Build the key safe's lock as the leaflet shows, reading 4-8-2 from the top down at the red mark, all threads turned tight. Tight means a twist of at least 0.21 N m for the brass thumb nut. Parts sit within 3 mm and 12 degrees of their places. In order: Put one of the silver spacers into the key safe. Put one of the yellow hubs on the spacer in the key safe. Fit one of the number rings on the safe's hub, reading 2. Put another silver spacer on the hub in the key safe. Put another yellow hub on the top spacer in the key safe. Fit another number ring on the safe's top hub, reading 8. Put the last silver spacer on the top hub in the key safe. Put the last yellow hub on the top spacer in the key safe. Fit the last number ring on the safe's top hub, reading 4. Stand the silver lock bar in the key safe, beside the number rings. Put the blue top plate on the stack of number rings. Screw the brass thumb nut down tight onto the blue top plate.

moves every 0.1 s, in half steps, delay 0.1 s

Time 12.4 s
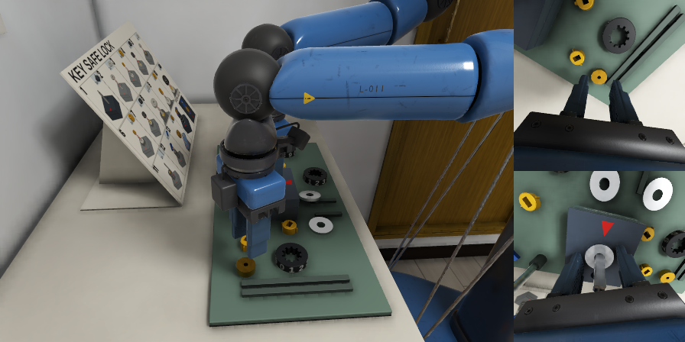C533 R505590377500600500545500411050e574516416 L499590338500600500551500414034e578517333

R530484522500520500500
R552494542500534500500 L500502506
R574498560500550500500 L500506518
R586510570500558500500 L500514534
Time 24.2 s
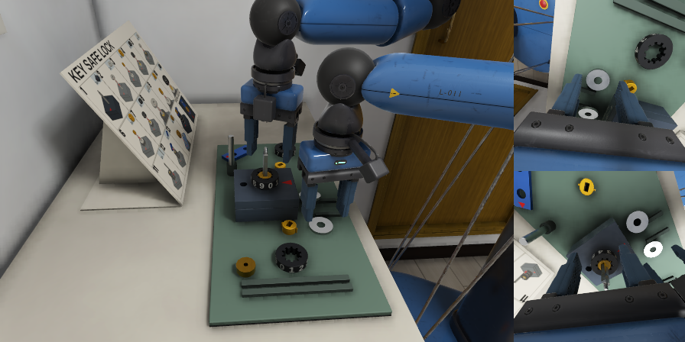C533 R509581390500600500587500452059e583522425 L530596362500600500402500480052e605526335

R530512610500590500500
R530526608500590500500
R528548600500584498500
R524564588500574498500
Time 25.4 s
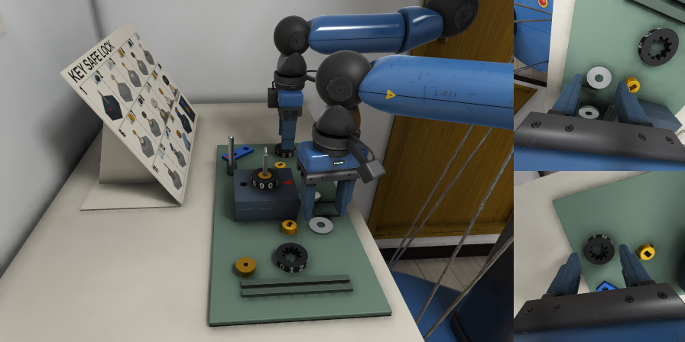C533 R519596426500600500502500400059e598526436 L530596362500600500402500480052e605526335

L500528500
R500500500 L500530500
L500522500
L500512500
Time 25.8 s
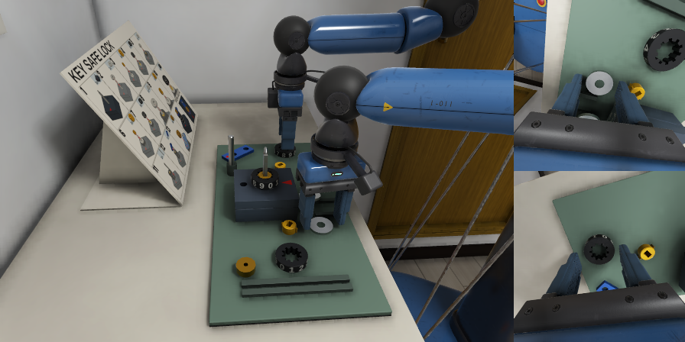C533 R519596426500600500502500400059e598526436 L531602362500600500402500480052e604526336

hold
hold
hold
L500500500498500500476
hold
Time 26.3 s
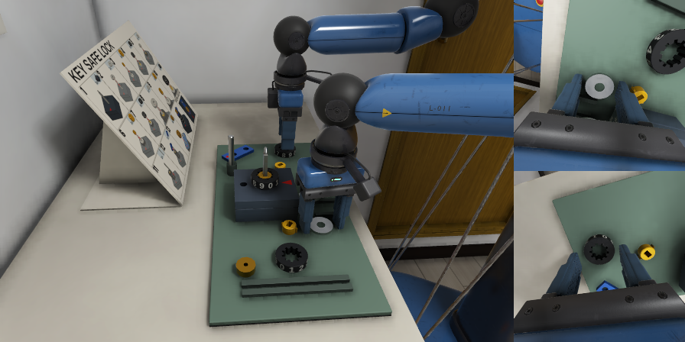C533 R519596426500600500502500400059e598526436 L531603362500600500402500480052e604526336

hold
hold
hold
hold
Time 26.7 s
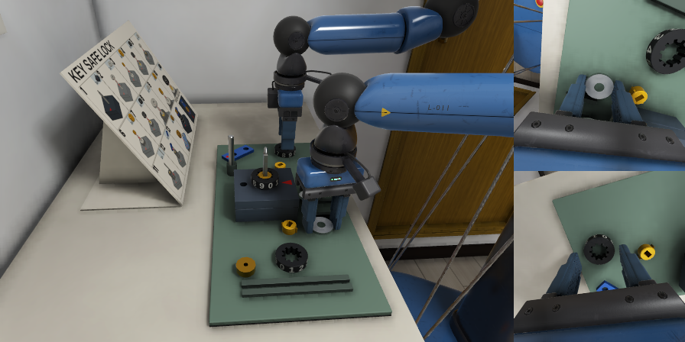C533 R519596426500600500502500400059e598526436 L531603362500600499402500480040e604526336

L500492500
L500480500
L500456500
L500428500
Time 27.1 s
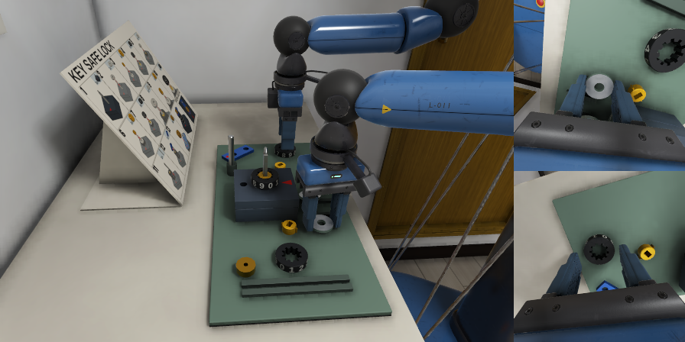C533 R519596426500600500502500400059e598526436 L531600362500600499402500480040e605526335

L494408504500498498500
L480394514500496498500
L456396528500494500500
L432410542500490500500
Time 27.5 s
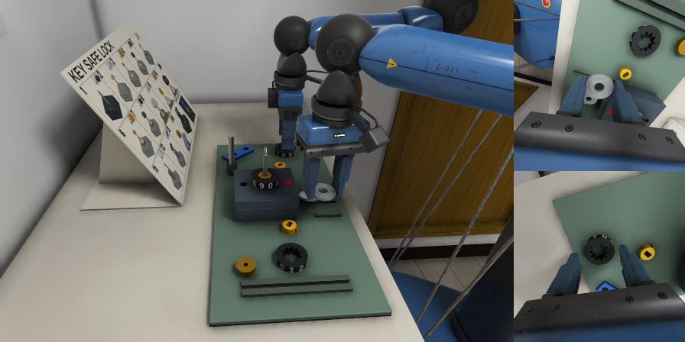C533 R519596426500600500502500400059e598526436 L527579364500600500403500478040e600525337

L420434550502488498500
L418464550502488500500
L432490540500490500500
L456510526500494502500
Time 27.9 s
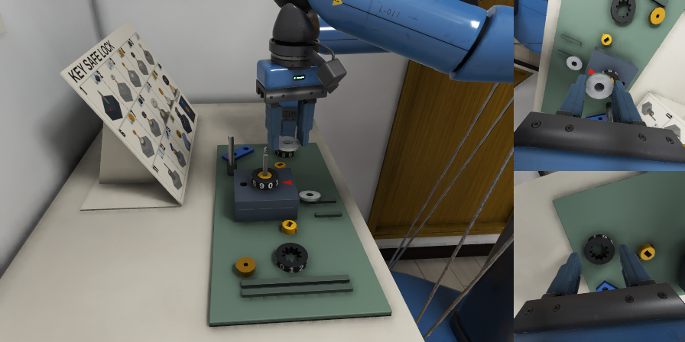C533 R519596426500600500502500400059e598526436 L510567374500600500405500469040e582518345

L478514514502496502500
R502498500 L492508506
hold
hold
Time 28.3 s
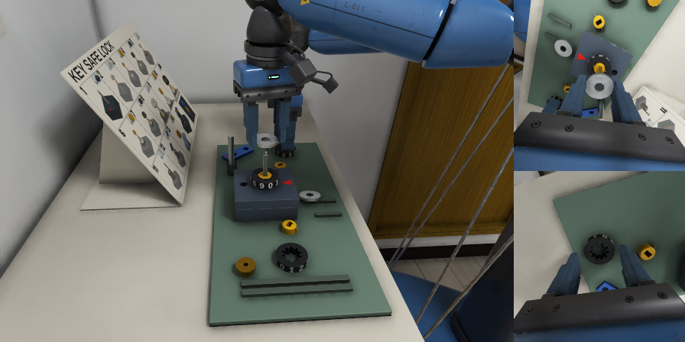C533 R519596426500600500502500400059e598526436 L505569377500600501406500467040e579516347

hold
L502514500
L502526498
L502528498
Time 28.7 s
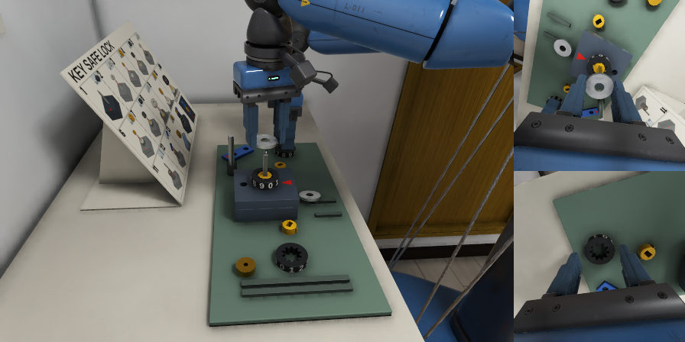C533 R519596427500600500502500400059e598526436 L506572377500600501406500467040e580517346

L500530500
L502538500
L500546500
L500544500
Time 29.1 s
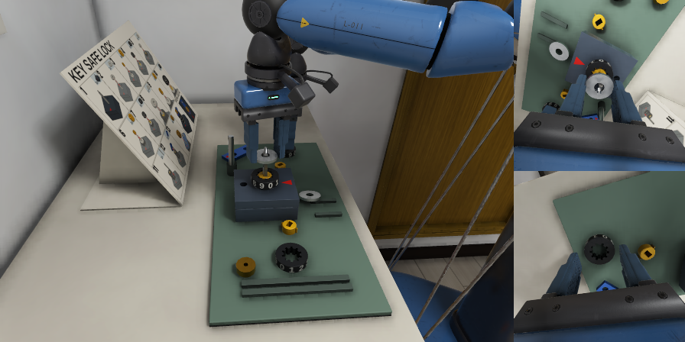C533 R519596426500600500502500400059e598526436 L506579377500600501406500467040e580517346

L500534500
L500518500
L500504500
hold
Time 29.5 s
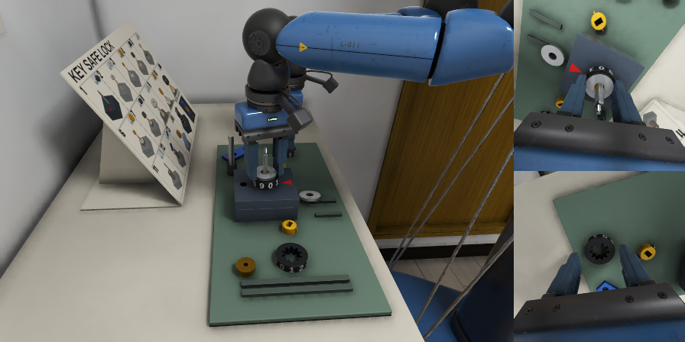C533 R519596426500600500502500400059e598526436 L506586377500600501406500467040e579516347

hold
L502500500500500500510
hold
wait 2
L500498500
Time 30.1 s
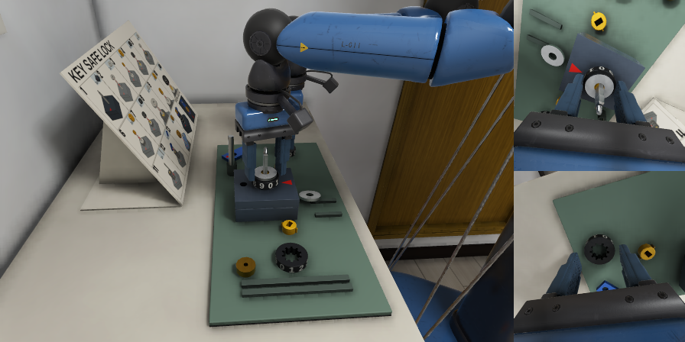C533 R519596426500600500502500400059e598526436 L506586377500600501406500467050e579516347

L500486500
L500470498500500500484
L506446490
L514428476498498500500
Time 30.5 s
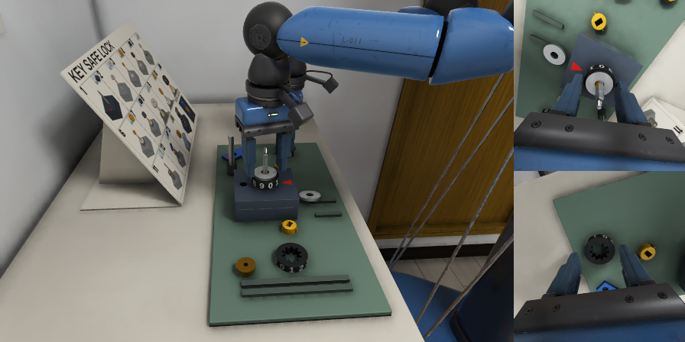C533 R519596426500600500502500400059e598526436 L506581376500600501406500467050e581517346

L530440452498494500500
L544464428500490498500
L544488428500490498500
L536506442498494500500
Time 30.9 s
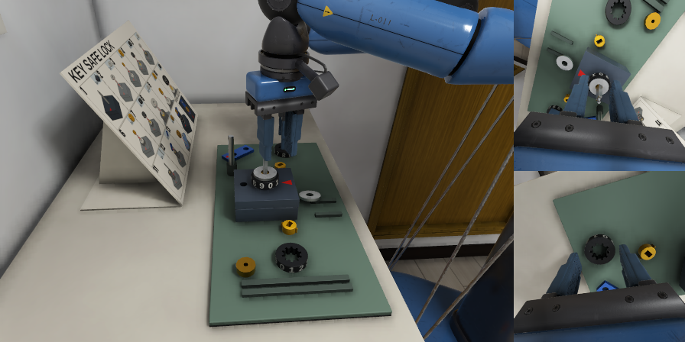C533 R519596427500600500502500400059e598526436 L513570365500600500408500462034e590522339

L522536464498496500500
L508564486
L500586498
L500598500
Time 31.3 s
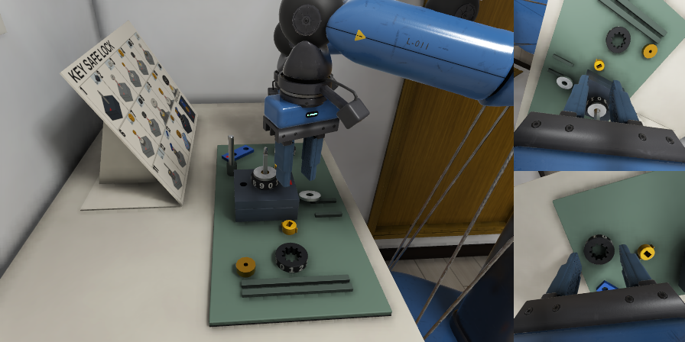C533 R519596426500600500502500400059e598526436 L517580358500600500408500460034e594523337

L500580500
L500550500
L500524500
hold
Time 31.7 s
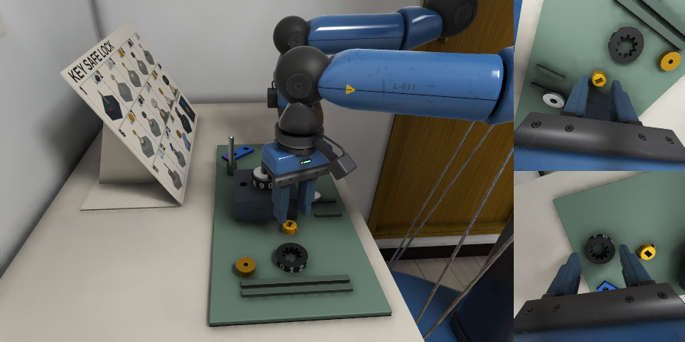C533 R519596426500600500502500400059e598526436 L517596358500600500408500460034e593523338

hold
hold
L500500500
L500504500
L500512500
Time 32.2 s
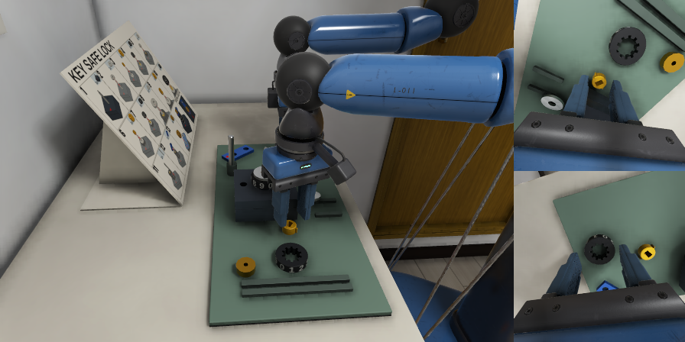C533 R519596427500600500502500400059e598526436 L517596358500600500408500460034e593523338

L500520500500498500500
L500526500
L500526500
L500518500
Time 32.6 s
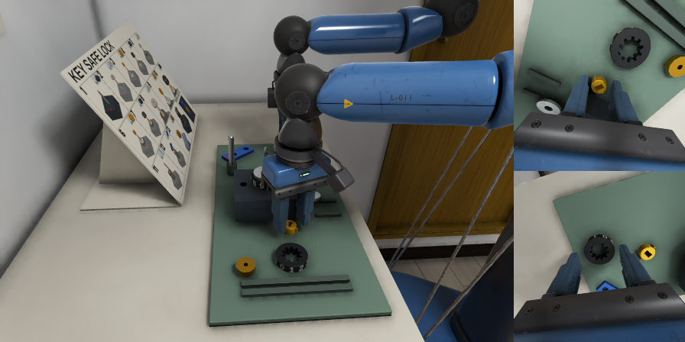C533 R519596426500600500502500400059e598526436 L517602358500600500409500459034e591523338

L500510500
hold
hold
L500498500500500500476
